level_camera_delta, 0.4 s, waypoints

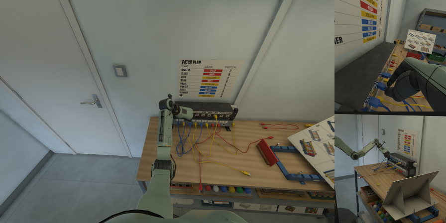R 137 611 632, 8 90 42, 99 -5 -10, 0, tips 19 45 149, 22 68 150, 8 52 89, -14 49 80. Base. Head -43 41. Camera 782, 0 66 75, 100 0 0

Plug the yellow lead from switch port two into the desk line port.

R528479466490487495505t500493500i500507499m500500500r500500500 B500500500 E500500
